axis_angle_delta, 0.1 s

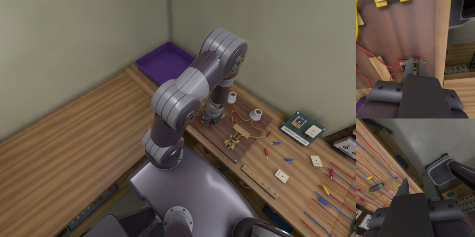R 186 -530 172, 0 0 -100, -90 43 0, 40. L 355 186 28, 0 0 -100, -94 34 0, 14. Base. Camera -13 45 742, 34 34 -88, 71 -70 0

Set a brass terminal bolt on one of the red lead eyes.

right position: 0.0 0.0 0.0
left position: 0.0 -0.1 0.7; rotation: 0.03 0.16 0.99 0.2; gripper: 1.4
base: 0.0 0.0 0.0
